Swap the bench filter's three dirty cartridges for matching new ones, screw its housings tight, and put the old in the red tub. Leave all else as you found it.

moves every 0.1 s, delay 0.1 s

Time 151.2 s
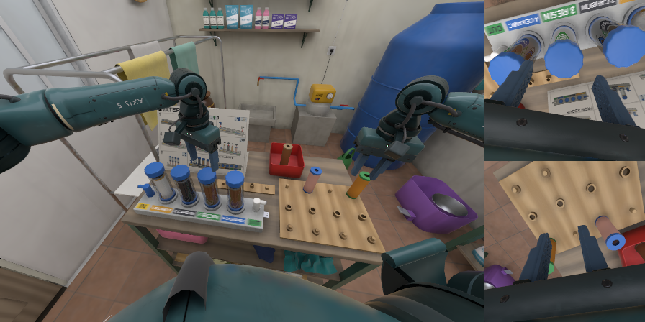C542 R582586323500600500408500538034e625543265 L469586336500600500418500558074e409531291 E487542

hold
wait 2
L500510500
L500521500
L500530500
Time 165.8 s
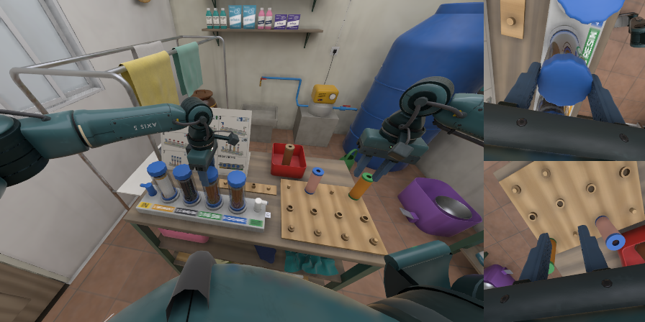C542 R583586323500600500408500539034e625543264 L469600337500600500493500400057e409537292 E487542

L501500501500446500500
L501500502500445500500
L501500502500446500500e503495501
L501500502500446500500
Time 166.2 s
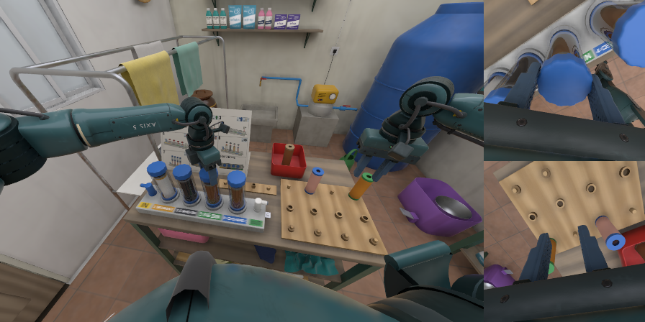C542 R582586323500600500408500539034e625543264 L469600336500600500558500419057e409536292 E487542

L501500502500445500500
L501500502500445500500
L501500502500445500500
L501500502500446500500
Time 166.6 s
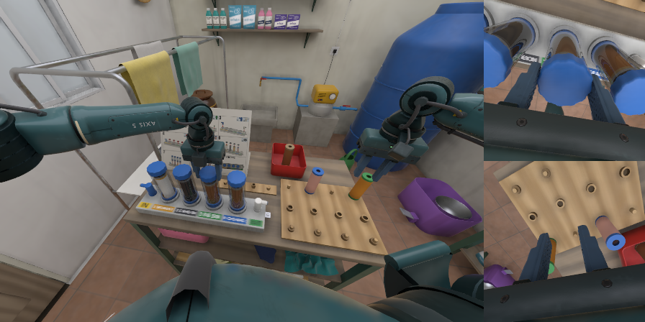C542 R582586323500600500408500539034e625543264 L470600336500600500600500494057e410535292 E487542

L500500502500446500500
L500500502500445500500e502494500
L500500502500445500500
L500500502500445500500
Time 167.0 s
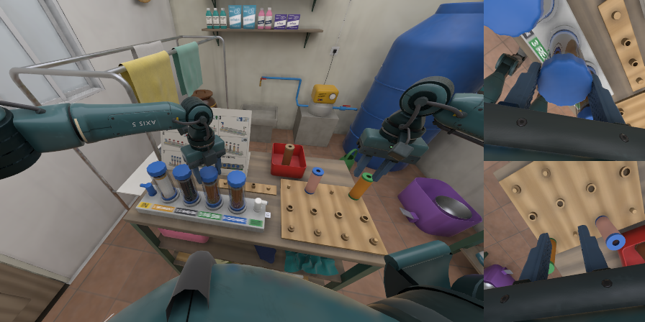C542 R582586323500600500408500539034e625543264 L470600336500600500575500566057e410533292 E487542

L500500502500445500500
L500500502500445500500
L500500502500449500500
L500500501500467500500
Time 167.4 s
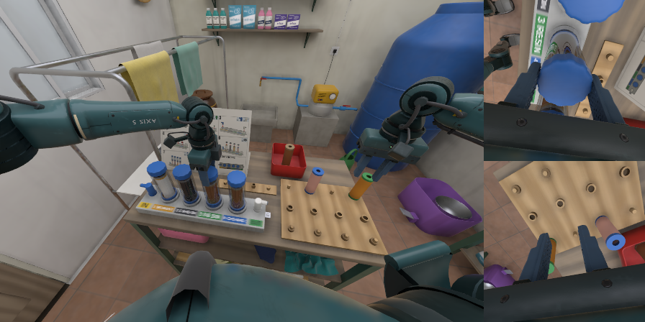C542 R582586323500600500408500539034e625543264 L470600337500600500506500600057e411531292 E487542

Le502495500
hold
L500500501
L500500501500503500514
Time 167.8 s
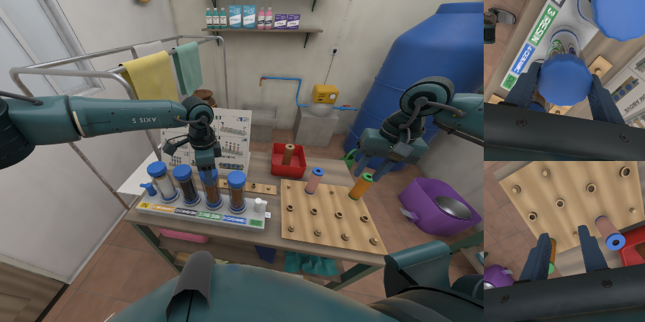C542 R582586323500600500408500539034e625543264 L470600337500600500478500597057e411529292 E487542

L500500501500521500500
L500500500499542500500
L499500500500553500500
L499500500500554500500
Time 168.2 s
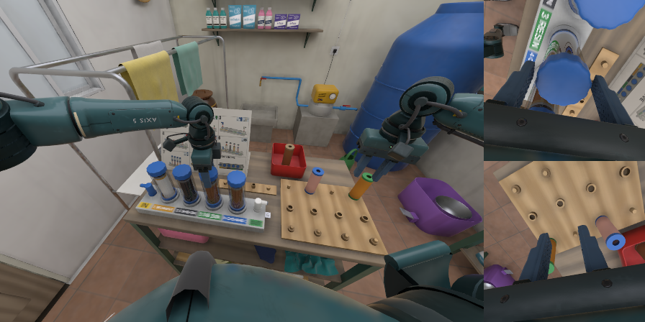C542 R582586323500600500408500539034e625543264 L470600337500600500508500600071e411530292 E487542

L499500500500554500500
L500500500500554500500
L500500500500554500500
L500500500500554500500
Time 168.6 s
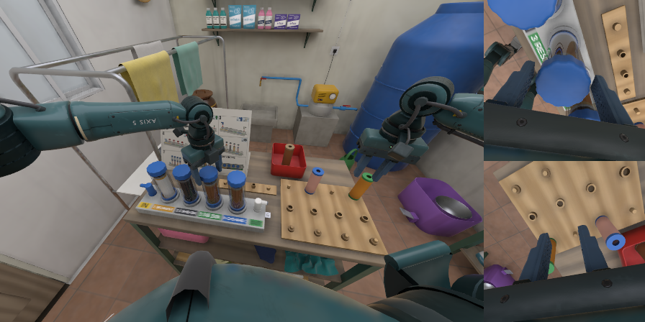C542 R582586323500600500408500539034e625543264 L470600337500600500576500565071e410533292 E487542

L500500500500553500500
L500500500500554500500
L500501500500555500500
L500500500500555500500
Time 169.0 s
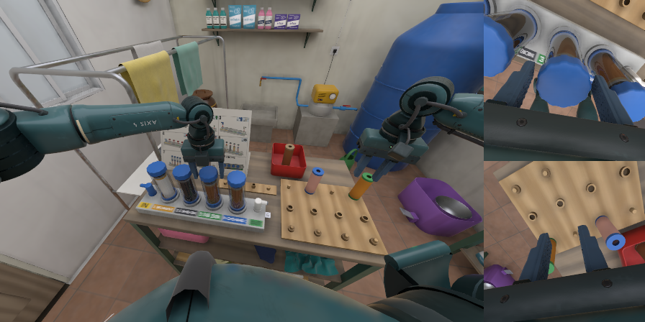C542 R582586323500600500408500539034e625543264 L470600337500600500600500492071e410535292 E487542

L500500500500554500500
L500500500500553500500
L500500500500553500500e500500500
L500500500500554500500
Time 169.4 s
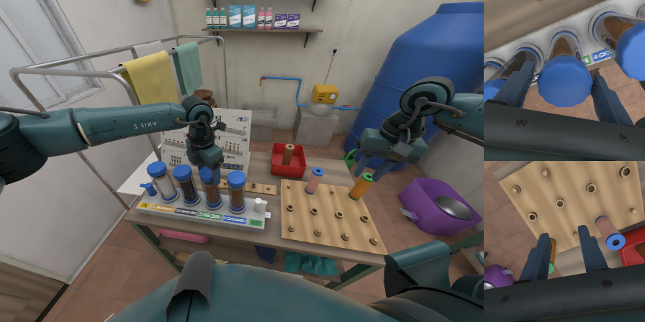C542 R582586323500600500408500539034e625543264 L470600337500600500564500423071e410536292 E487542

L500500500500555500500
L500500500500555500500
L500500500500554500500
L500500500500554500500
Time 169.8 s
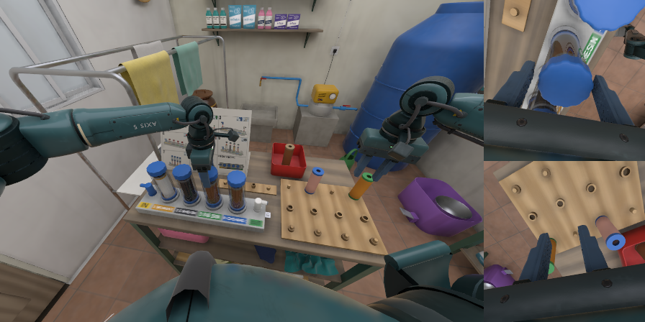C542 R582586323500600500408500539034e625543264 L470600337500600500490500400071e409537292 E487542

L500500500499554500500
L500500500499554500500
L500500500500554500500
L500500500500550500460
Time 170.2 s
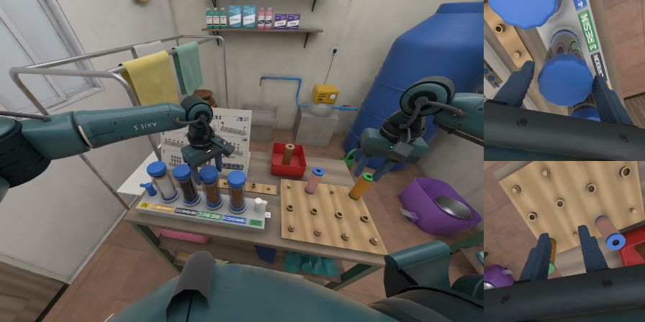C542 R582586323500600500408500539034e625543264 L470600337500600500422500437071e409538292 E487542

L500500500500531500460
L501500500500507500460
L500500500500479500460
L501500500500458500490e501495500
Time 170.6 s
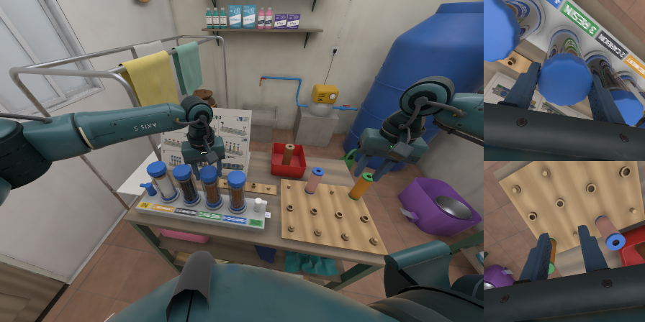C542 R582586323500600500408500539034e625543264 L470600337500600500403500478057e409539292 E487542

L501500500500448500490
L501500500500446500490
L501500500500446500500
L501500500500446500500
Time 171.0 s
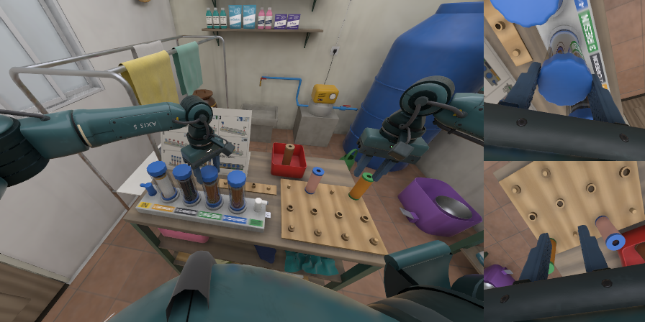C542 R583585323500600500408500539034e625543264 L469600337500600500439500421057e409537292 E487542

L502500500500445500500
L502500501500445500500
L502500501500446500500
L502500501500446500500
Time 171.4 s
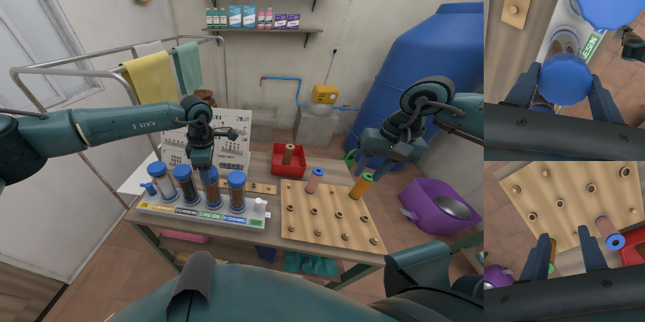C542 R583585323500600500408500539034e625543264 L469600337500600500503500400057e409537292 E487542

L502500501500446500500e503494501
L502500501500446500500
L502500501500446500500
L502500502500446500500
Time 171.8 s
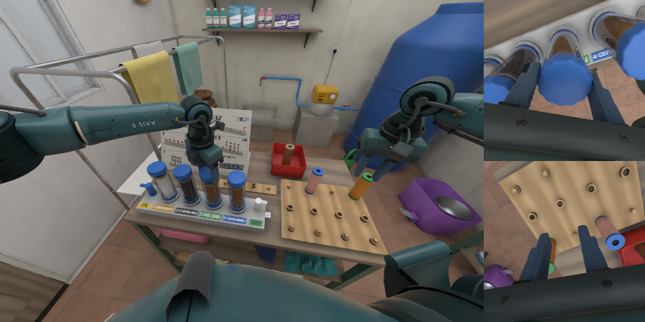C542 R582586323500600500408500539034e625543264 L469600336500600500579500439057e409535292 E487542

L502500502500446500500
L502500502500445500500
L501499502500445500500
L501499502500446500500
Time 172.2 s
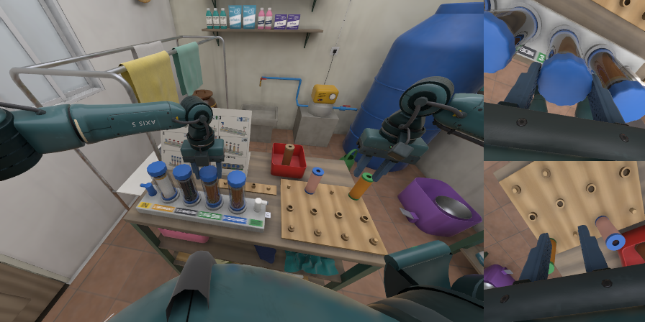C542 R582586323500600500408500539034e625543264 L470600336500600500599500514057e410534292 E487542

L501498502500446500500
L501498502500446500500e503492500
L501497501500446500500
L500496501500445500500
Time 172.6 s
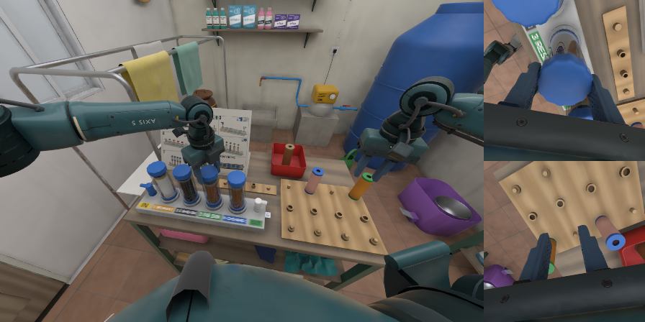C542 R582586323500600500408500539034e625543264 L470599336500600500568500573057e410532292 E487542

L500497501500446500500
L500498500500450500500
L500499500500468500500
L500499500500488500500
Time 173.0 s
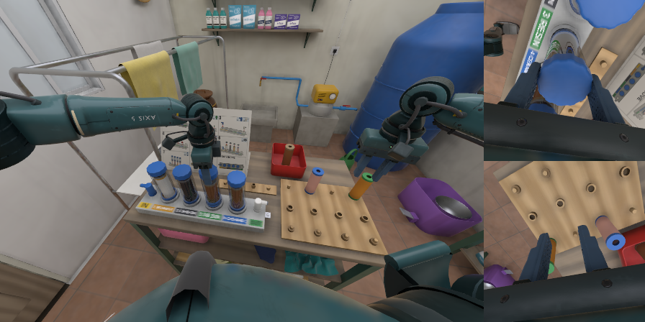C542 R582586323500600500408500539034e625543264 L470598337500600500487500599057e411529292 E487542

hold
hold
R486500501 L500484499
R470501503 L500467499
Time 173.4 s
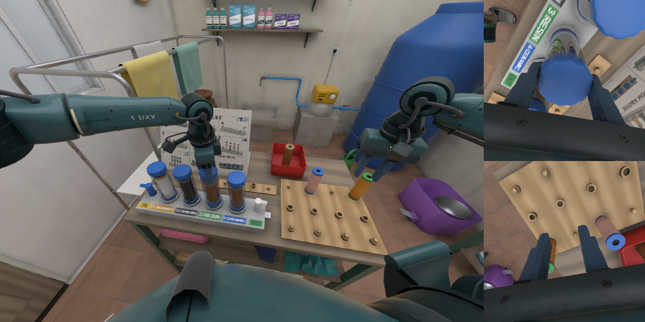C542 R582586323500600500408500539034e625543264 L470598337500600500477500597057e411529292 E487542

R456501504500499500500 L499452500
R451501504 L499447500
R448502505500498500500 L500443500
R448502505 L500446499
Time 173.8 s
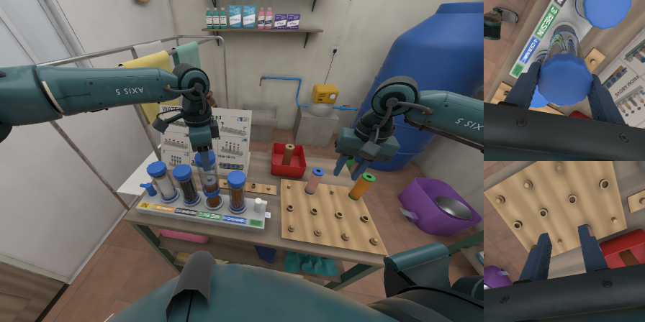C542 R566586325501600500408501538034e621539276 L470580336500600500477500597057e411521289 E487542

R448501505e474487540 L496453500
R448501505500499501500 L490461501
R448501505 L474471502
R448502505500499500500 L458479503
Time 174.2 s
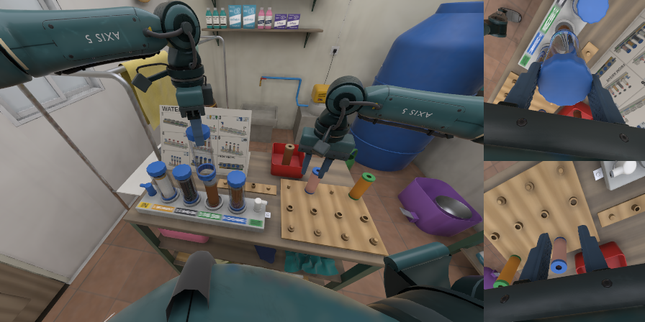C542 R544586327500600500407500536034e609534294 L468560337500600500477500597057e412512287 E487542

R448502505500499500500 L447487503
R448502505500498500500 L444492504
R448501505e457492527 L444496504
R448501505501499501500 L444497504500500500500
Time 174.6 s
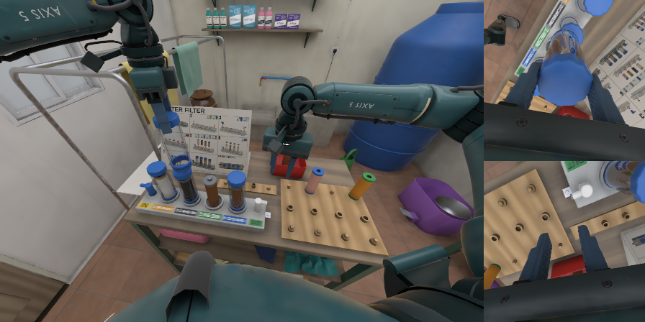C542 R522587330501600499406501534034e593532309 L448554338500600500477500597057e401511281 E487542

R448501505501499501500 L444499504
R448502505 L446500504
R448501506500498500500 L454500503
R448501505 L464499502
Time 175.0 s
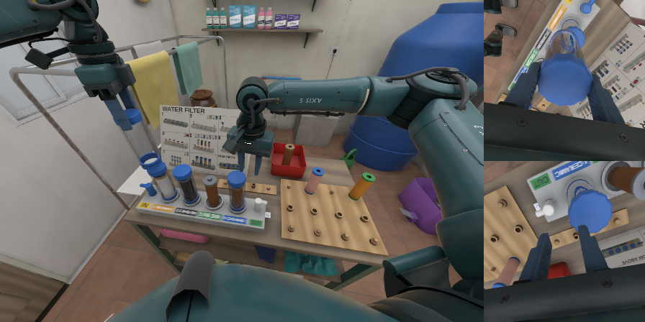C542 R500588333500600500406500533034e572531318 L424553340500600500477500597057e391514274 E487542

R449501505 L481499502
R450502505501499501500 L494499501
R459502505
R469501503
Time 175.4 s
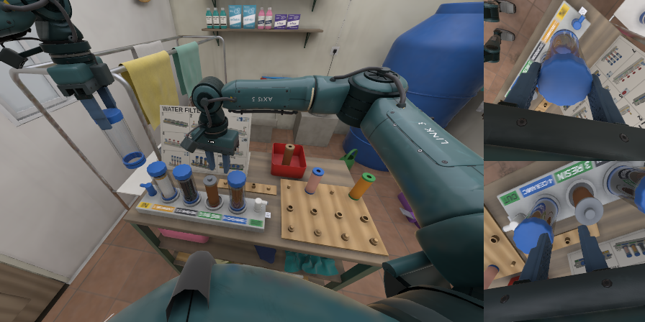C542 R478588335501600500405501531034e551531322 L414553341500600500477500597057e388515272 E487542

R483500502
hold
hold
hold
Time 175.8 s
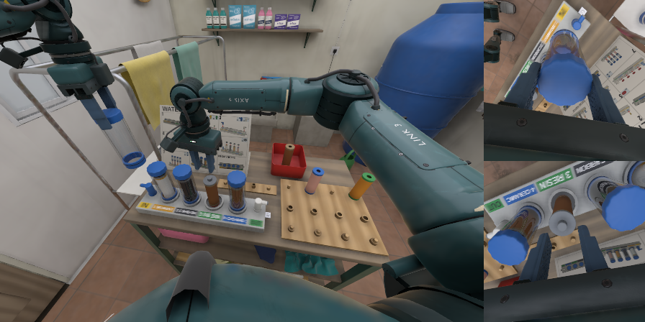C542 R469589336500600500405500531034e542532321 L415553341500600500477500597057e388515272 E487542

R500500500500499500500 L500500500
hold
R502504501
R505513503
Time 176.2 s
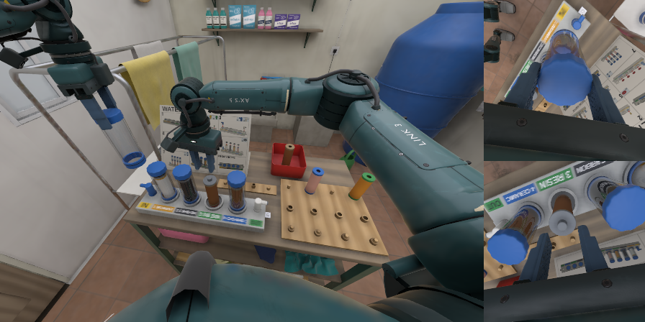C542 R470589336500600500405500530034e542532321 L415553341500600500477500597057e388515272 E487542

R505521504
R502526502e502510501
R501523500e499509501
R500517500e501505500
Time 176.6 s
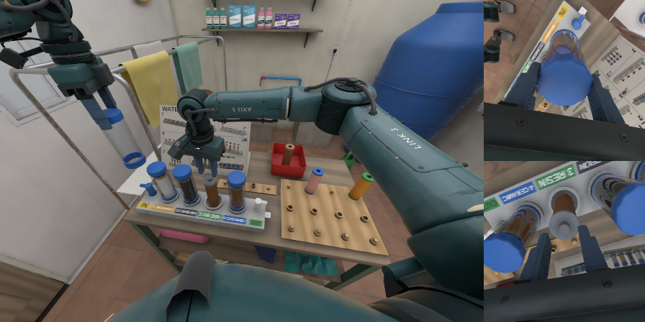C542 R471597337500600500405500530034e543536322 L415553341500600500477500597057e388515272 E487542

R500510500e500504500 Le501497499
hold
hold
hold
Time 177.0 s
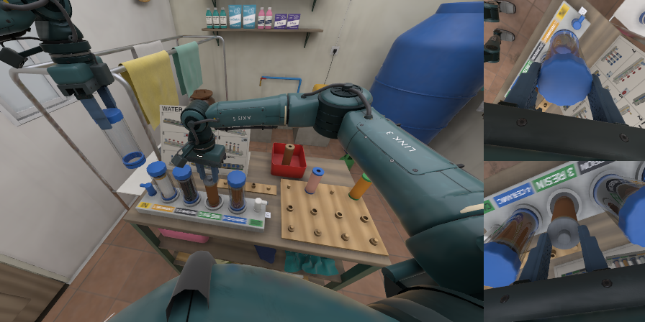C542 R471601337500600500405500530034e543537322 L415553341500600500477500597057e388514272 E487542

R500500500500500500466
hold
hold
hold
